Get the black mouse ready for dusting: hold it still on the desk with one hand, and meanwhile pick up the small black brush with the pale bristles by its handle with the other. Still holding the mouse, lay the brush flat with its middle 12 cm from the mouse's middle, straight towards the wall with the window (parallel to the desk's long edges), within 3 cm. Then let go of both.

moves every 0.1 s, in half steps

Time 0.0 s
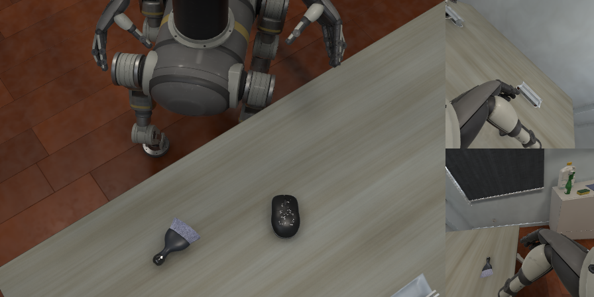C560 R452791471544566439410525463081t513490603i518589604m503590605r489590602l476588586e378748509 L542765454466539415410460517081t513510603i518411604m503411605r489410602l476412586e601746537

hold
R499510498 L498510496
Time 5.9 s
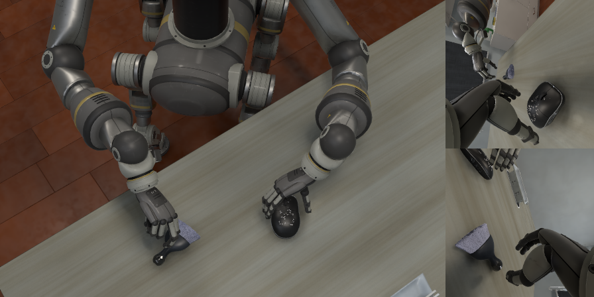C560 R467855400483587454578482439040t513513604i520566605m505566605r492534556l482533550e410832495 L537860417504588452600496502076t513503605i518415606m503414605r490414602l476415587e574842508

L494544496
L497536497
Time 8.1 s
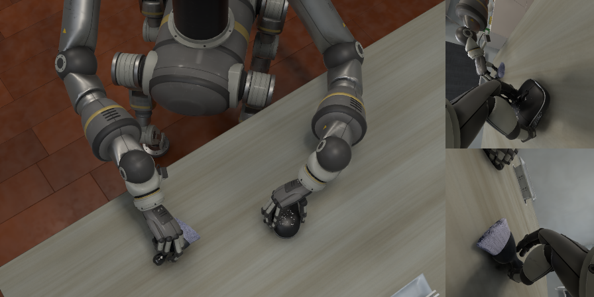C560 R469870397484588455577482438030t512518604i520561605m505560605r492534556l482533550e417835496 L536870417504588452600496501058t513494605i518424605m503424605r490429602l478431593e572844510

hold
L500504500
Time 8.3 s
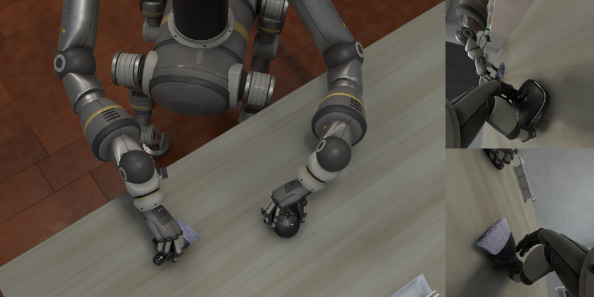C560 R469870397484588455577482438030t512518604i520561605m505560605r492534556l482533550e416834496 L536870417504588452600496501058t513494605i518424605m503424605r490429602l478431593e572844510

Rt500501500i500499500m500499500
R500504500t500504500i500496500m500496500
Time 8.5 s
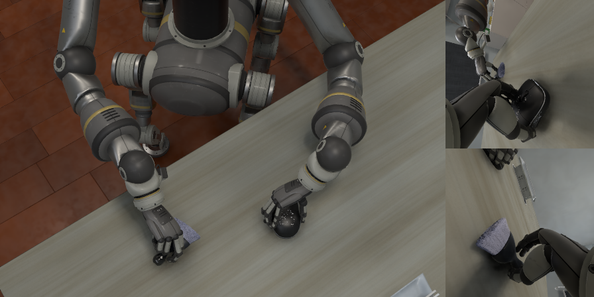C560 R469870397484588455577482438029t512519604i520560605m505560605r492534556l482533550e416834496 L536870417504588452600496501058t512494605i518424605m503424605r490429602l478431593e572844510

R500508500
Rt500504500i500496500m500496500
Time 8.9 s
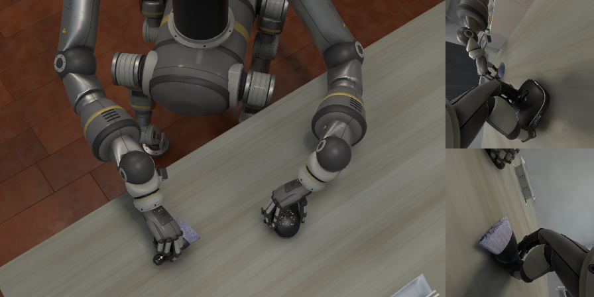C560 R469871397484588455577482438019t512523604i520555605m505555605r492534556l482533550e416835496 L536870417504588452600496501058t512494605i518424605m503424605r490429602l477430593e572844510

Rt500503500i500496500m500496500
Rt500503500i500495500m500496500
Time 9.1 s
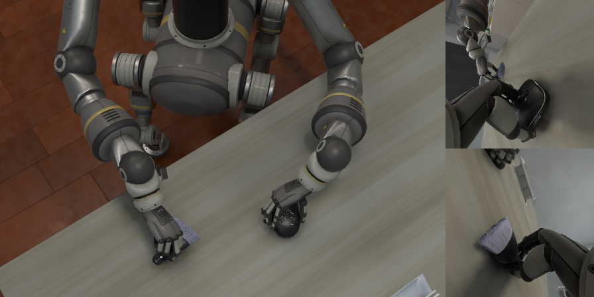C560 R469871397484588455577482438016t512524604i520553605m505553605r492534556l482533550e416835496 L536870417504588452600496501058t512494605i518424605m503424605r490429602l477430593e572844510

Rt500498500i500495500m500500501
Ri500497500m500501500
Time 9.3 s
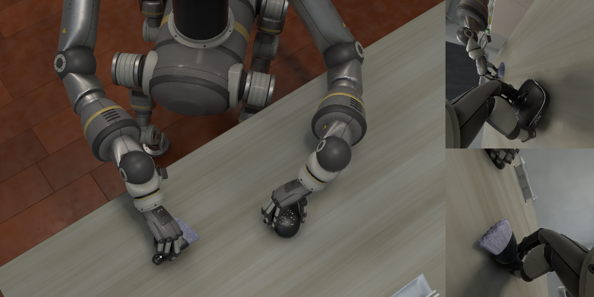C560 R469871397484588455577482438016t512523604i520550606m505553606r492534556l482533550e416835496 L536870417504588452600496501058t512494605i518424605m503424605r490429602l477430593e572844510

Rt501509498i500497499m500496498r500500499l500500499
Rt502519494i499493497m499491496r500500497l500500498
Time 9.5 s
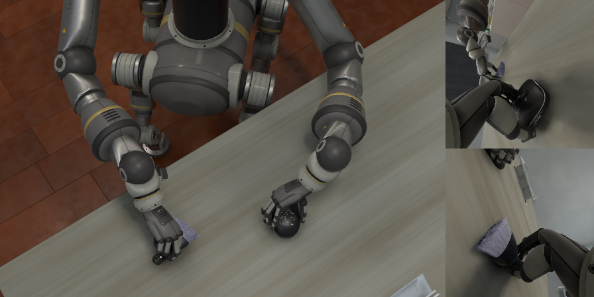C560 R469871397484588455577482438015t512524604i520550605m505552605r492534556l482533550e416835496 L536870417504588452600496501058t512494605i518424605m503424605r490429602l477430593e572844510

Rt503524491i498490495m499489495
Rt502522492l501500498
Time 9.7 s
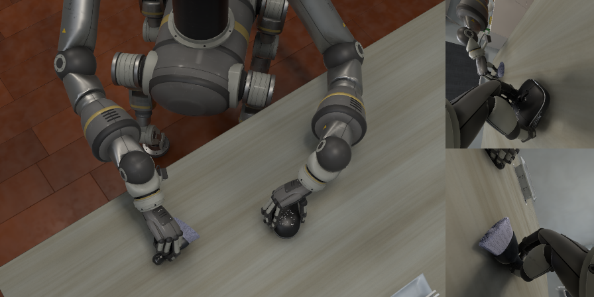C560 R469871397484588455577482438012t513526604i520549605m505552605r492534553l482533548e416835496 L536870417504588452600496501058t512494605i518424605m503424605r490429602l477430593e572844510

Ri498489496m500489495r500500498l501500498
Rr500500498
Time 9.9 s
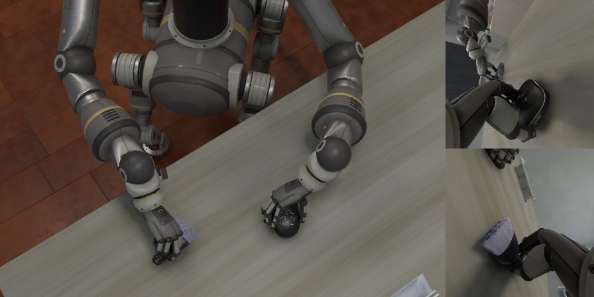C560 R469871397484588455577482438011t513527604i519549605m505551605r492533552l483533547e416835496 L536870417504588452600496501058t512494605i518424605m503424605r490429602l477429593e572844510

R500498500r500500498l500500498
R502484499
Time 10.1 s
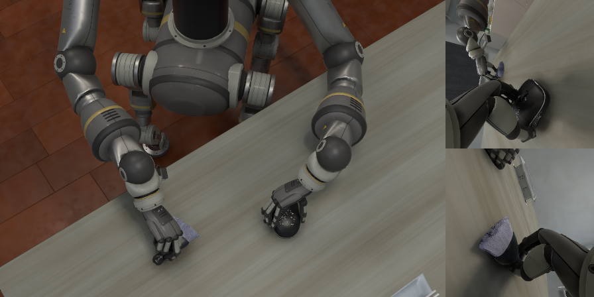C560 R469870397484588455577482438011t513526604i519549605m506551605r492533551l482533546e416835496 L536870417504588452600496501058t512494605i518424605m503424605r490429602l477429593e572844510

R506466499r500500498l500500498
R520446500500496500500
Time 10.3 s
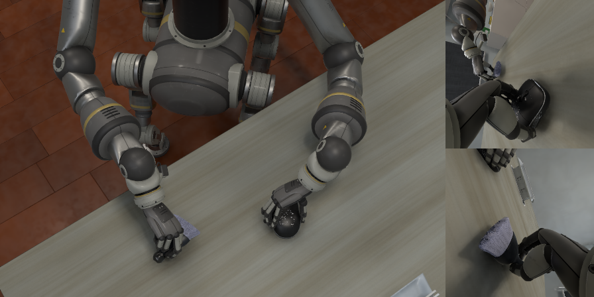C560 R470866397485588455577482439011t513526604i519549605m506551605r492533550l482533545e416834495 L536870417504588452600496501058t512494605i518424605m503424605r490429602l477429593e572844510

R536438502500490500500
R557446501500484500500r500501498l500501499
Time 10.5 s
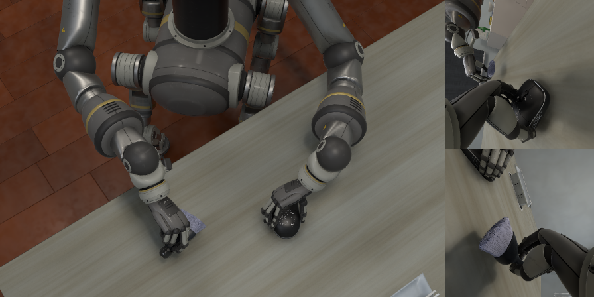C560 R474860397486588455579482441011t513526604i519549605m506551605r492533549l482533545e417832493 L536870417504588452600496501058t512494605i518424605m503424605r490429602l477429593e572844510

R572460501501480502500e532468475
R581480501501480502500e539468474
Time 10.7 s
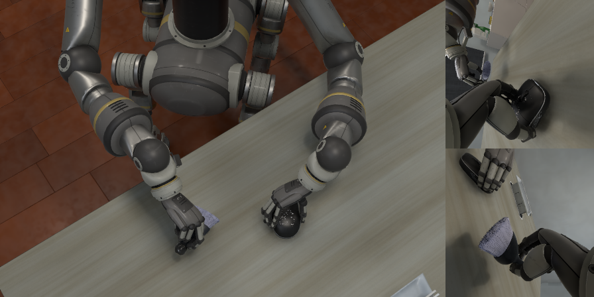C560 R484855397490588454584483449011t513526604i519549605m506551605r492534548l482534544e420828491 L536870417504588452600496501058t512494605i518424605m503424605r490429602l477429593e572844510

R586498501500480500500e541462473
R584516502501480497500i499490496r499501499l500501499e541458475
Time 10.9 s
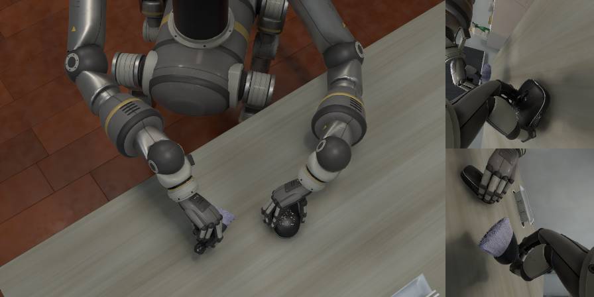C560 R494855398494588453588483456011t513526604i519549605m506551605r492534548l482534544e425824488 L536870417504588452600496501058t512494605i518424605m503424605r490429602l477429593e572845510

R577526501500480500500e545458478
R562536501500482500500e545468484
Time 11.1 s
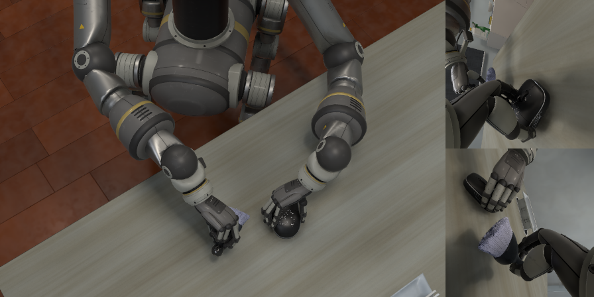C560 R502859398497588453591483462011t513526604i520549605m506551605r491535547l482535543e430819486 L536870417504588452600496501058t512494605i518424605m503424605r490429602l477429593e572845510

R544538500500486500500e542478492
R526532499500490500500e534488498
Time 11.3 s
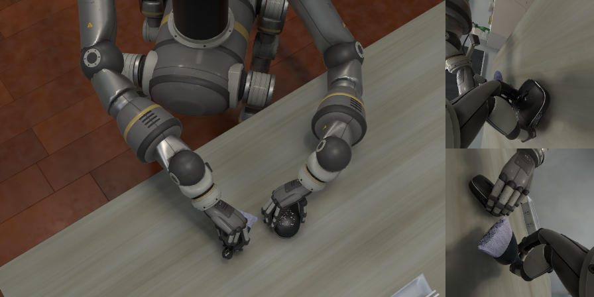C560 R506863398499588453593483467011t513526604i521549605m506551605r491535547l482535543e435817485 L536870417504588452600496501058t512494605i518424605m503424605r490429602l477429593e572844510

R515524500e522496501
hold
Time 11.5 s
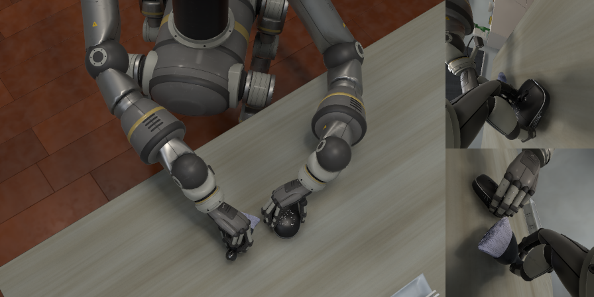C560 R508865398500588453593483468011t513526604i521549605m506551605r491535547l482535543e438816485 L536870417504588452600496501058t512494605i518424605m503424605r490429602l477429593e572844510

hold
R500500500
hold
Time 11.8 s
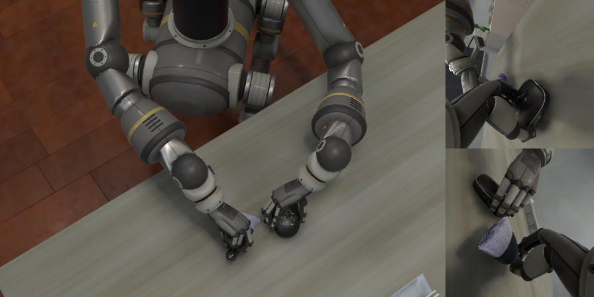C560 R507865398500588453593483468011t513526604i521549605m506551605r491535547l482535543e438816485 L536870417504588452600496501058t512494605i518424605m503424605r490429602l477429593e572844510

R500506500
R500518500
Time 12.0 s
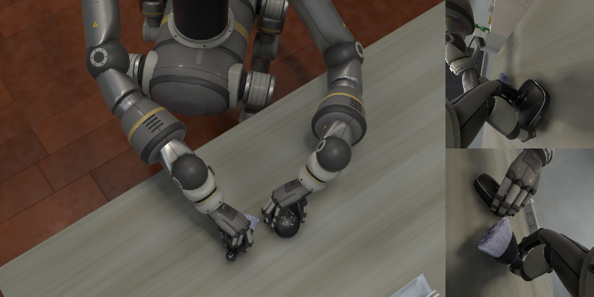C560 R507866398500588453593483468011t513526604i521549605m506551605r491535547l482535543e438817485 L536870417504588452600496501058t512494605i518424605m503424605r490429602l477429593e572844510

R502528499e512500501
R502526499e512498501
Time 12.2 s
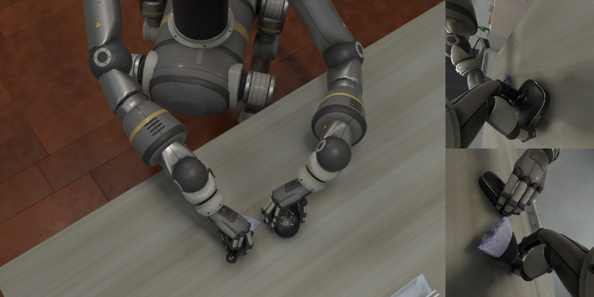C560 R508869398500588453593483468011t513526604i521549605m506551605r491535547l482535543e439817485 L536870417504588452600496501058t512494605i518424605m503424605r490429602l477429593e572845510

R499516498
hold
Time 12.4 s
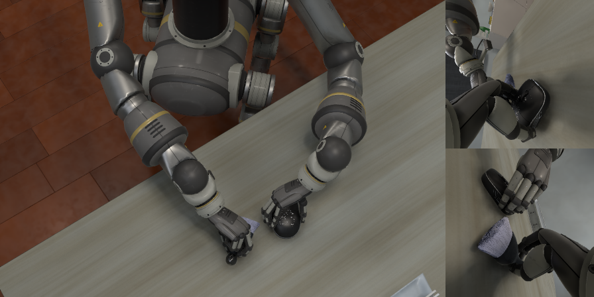C560 R508871398500588453593483468011t513526604i521549605m506551605r491535547l482535543e441817485 L536870417504588452600496501058t512494605i518424605m503424605r490429602l477429593e572845510

R500502500 Li499512500m502510500l500499499
hold
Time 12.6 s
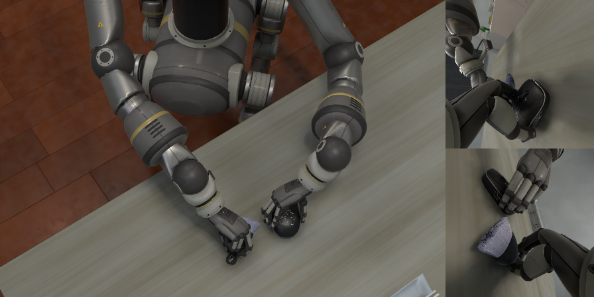C560 R508871398500588453593483468011t513526604i521549605m506551605r491535547l482535543e441817486 L536870417504588452600496501058t512494605i517424605m504424605r490429602l477430593e572845510

hold
Rt501516495i498493498m499492497r500501500
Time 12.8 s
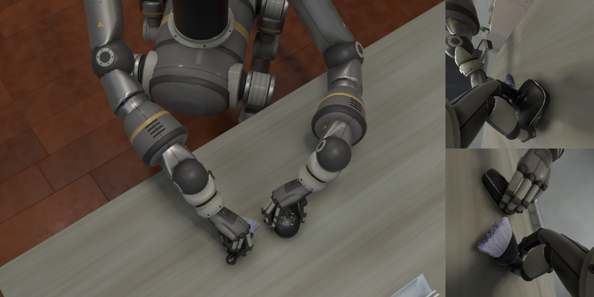C560 R508871398500588453593483468011t513526604i521549605m506551605r491535547l482535543e441817486 L536870417504588452600496501058t512494605i517424605m504424606r490429602l478431593e572845510

R500498500t500505499i499498499m500498499
Rt500499500i500501500m500501500r500499500
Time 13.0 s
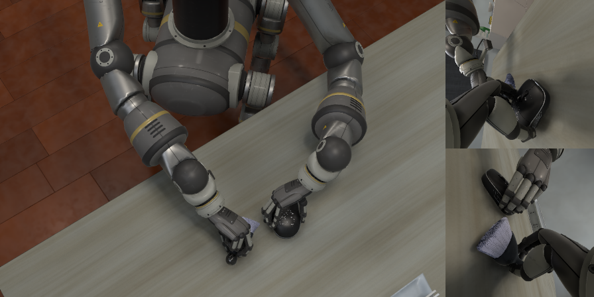C560 R508871398500588453593483468013t512525604i520549605m506552605r491536547l482535543e440817485 L536870417504588452600496501058t512495605i517424605m504424606r490429602l478431593e572845510

Rr500499500
Ri500501500m500501500
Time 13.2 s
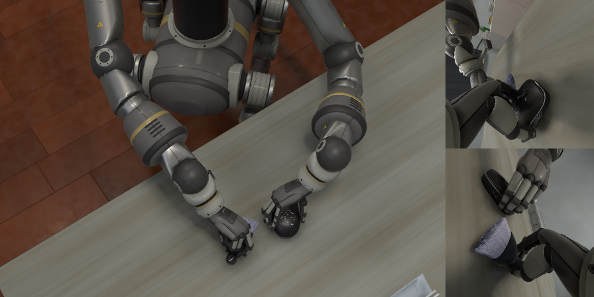C560 R508871398500588453593483468015t513524604i520551605m506553605r491535547l482535543e440817485 L536870417504588452600496501058t512495605i517424605m504424606r490429602l478431593e572845510

Rt500499500i500501500m500501500
Rt500497500i500503500m500503500
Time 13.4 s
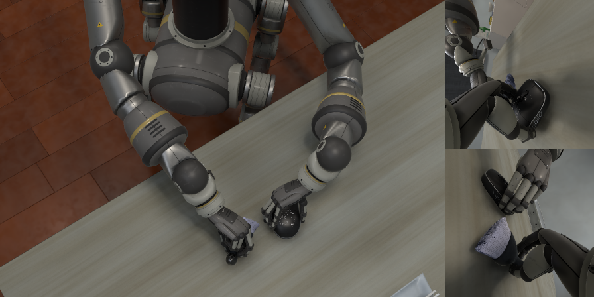C560 R508871398500588453593483468016t513524604i520551605m506554605r491535547l482535543e440817485 L536870417504588452600496501058t512495605i517424605m504424606r490429602l478430593e572845510

Rt500493500i500509500m500507500r500500502l500499501
Rt500491500i500511500m500510500r500499503l500498504
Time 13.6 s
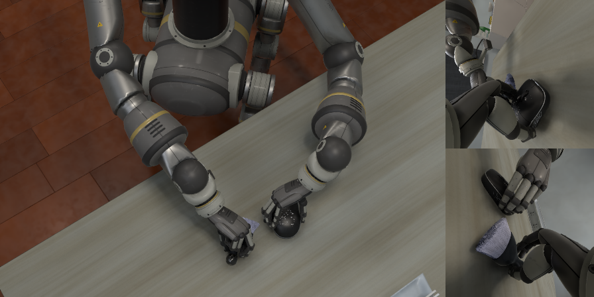C560 R508871398500588453593483468025t512520604i520557605m506558605r491534548l482535544e440817485 L536870417504588452600496501058t512495605i517424605m504424606r490429602l478430593e572845510

Rt500491500i500511500m499509500r500499506l500499503
Rt500495500l501498503
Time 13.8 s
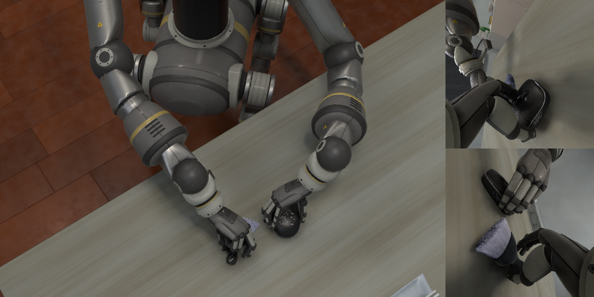C560 R508871398500588453593483468037t512514604i520563605m506564605r492533552l481534546e440817485 L536870417504588452600496501058t512495605i517424605m504424606r490429602l478430593e572845510

Rl501499503
R500498500m500501500r500500502l501499503 Lt502484499i500509500m500507499l500500499
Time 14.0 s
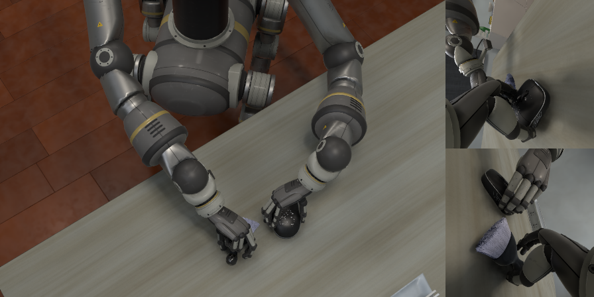C560 R508871398500588453593483468039t512513604i520565605m505565605r492533553l482532548e440817485 L536870417504588452600496501058t512495605i517424605m504424606r490429602l478430593e572845510

R500486500l500500502 L500502500t500495500i500503500m500502500
R496470502r500500501 Lt500501500i500499500m500499500r500499500
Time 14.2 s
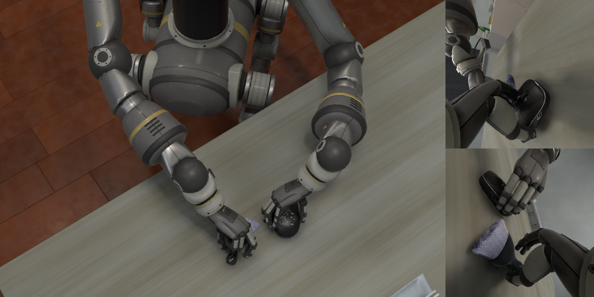C560 R508868398500588453593483468040t512513604i520565605m505565605r492533554l482532549e439817485 L536870417504588452600496501060t512496604i517424605m504423605r490429602l478432594e572845510

R488444508r500500501l500500501 L500500500l499497499
R477422512 Li500499500m500499500r500498500l499496499
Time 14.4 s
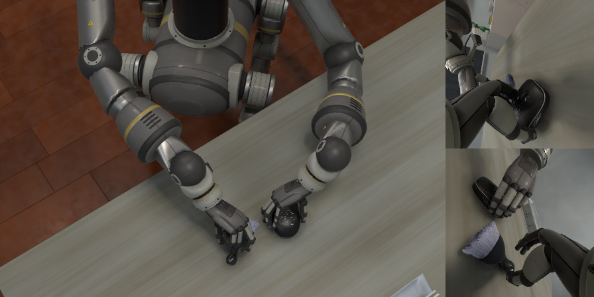C560 R506861399500588453593483468040t512513604i520565605m505565605r492533555l482532550e434814484 L536870417504588452600496501062t512497604i517423605m504422606r490428602l478433594e572845510

R461418515 Lt500501500i500499500m500499500r500498500l499495499
R451426517 Lt500503500i500497500m500497500r500496500l499494498
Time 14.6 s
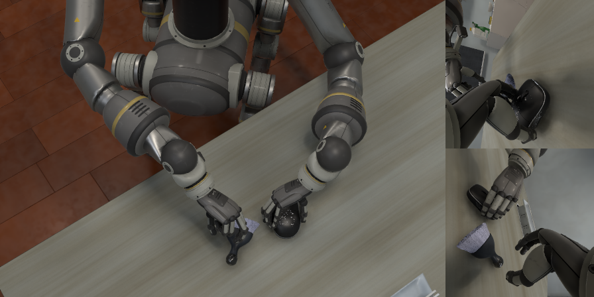C560 R501852401500588452593483468040t512513604i520565605m505565605r492533555l482532550e426811482 L536870417504588452600496501063t512497604i517422605m504421606r489427602l478430593e572844510

R451442517 Lt500508500i500494500m500494500r500492500l500492498
R459458516e443478504 L500496500t500510500i500491500m500491500r500487500l500489496
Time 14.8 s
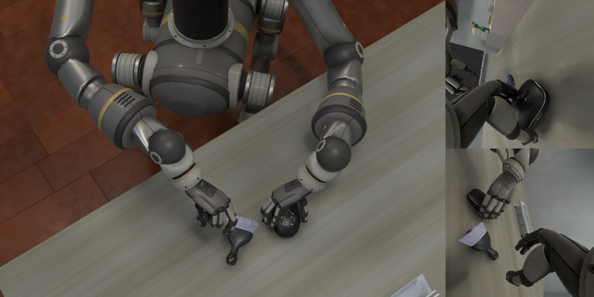C560 R496846403500588452593483468040t512513604i520565605m505565605r492533555l482532550e418809482 L536870417504588452600496501072t512502605i517417605m504418606r489421602l478426592e572844510

R476478511 L501486502t500511499i500493499m500491500r500487500l499487495
L500470504i500495499r500491500
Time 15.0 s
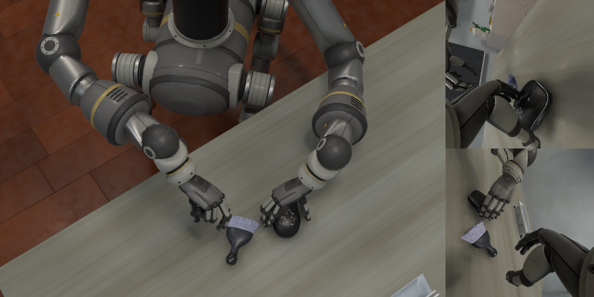C560 R494844404500588453593483468040t512513604i520565605m505565605r492533555l482532550e414807482 L536868417504588452600496501081t512509604i517413605m504412606r489412602l477418589e572844509

L499446513l499493497e510492498
L497424523l499495497
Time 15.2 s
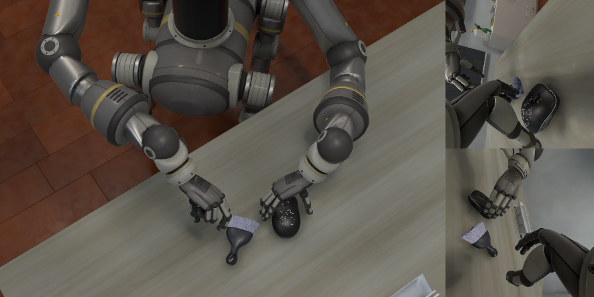C560 R494845404500588453593483468040t512513604i520565605m505565605r492533555l482532550e414807482 L536861419504588452600496501081t512511603i518411604m504410606r489410602l477415587e573843509

L497418537
L497422547
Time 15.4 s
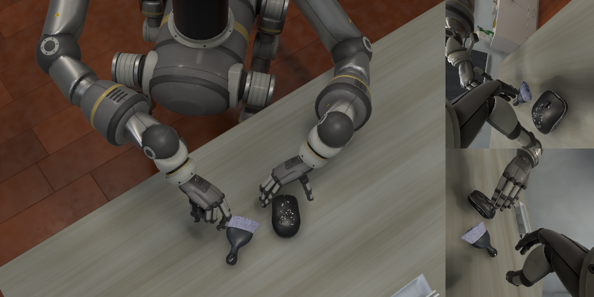C560 R494844404500588453593483468040t512513604i520565605m505565605r492533555l482532550e414807482 L536852423504588452600496501081t512511603i518411604m504410606r489410602l477415587e576841510

L497440547
L498458540
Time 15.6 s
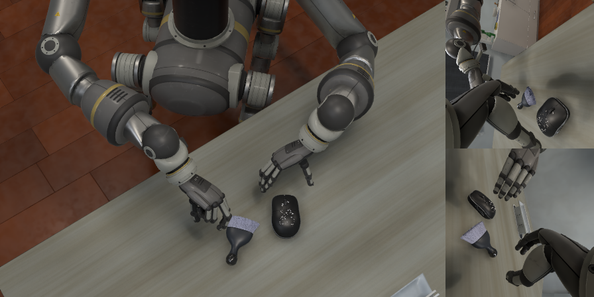C560 R494844404500588453593483468040t512513604i520565605m505565605r492533555l482532550e414807482 L535846428505588452600495501081t512511603i518411604m504410606r489410602l477415587e579839512

L497480523
L499494507
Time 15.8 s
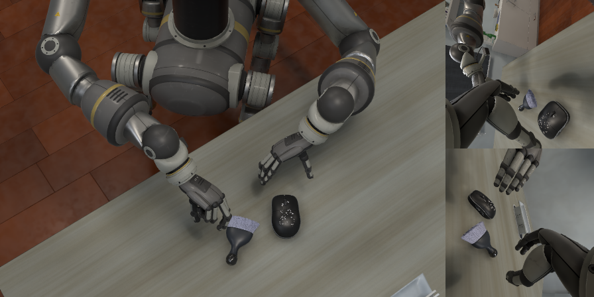C560 R494844404500588453593483468040t512513604i520565605m505565605r492533555l482532550e414807482 L535844430504588452600496501081t512511603i518411604m504410606r489410602l477415587e580839513

R499500498
hold
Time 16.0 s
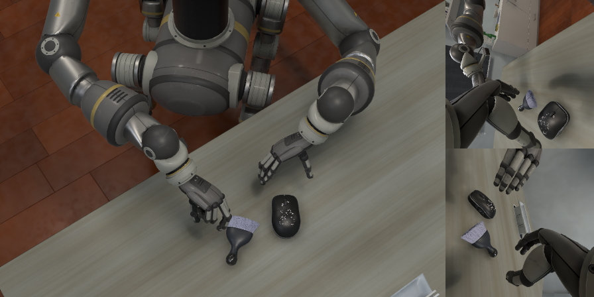C560 R494844404500588453593483468040t512513604i520565605m505565605r492533555l482532550e414807482 L535844430504588452600496501081t512511603i518411604m504410606r489410602l477415587e580839513

hold
hold
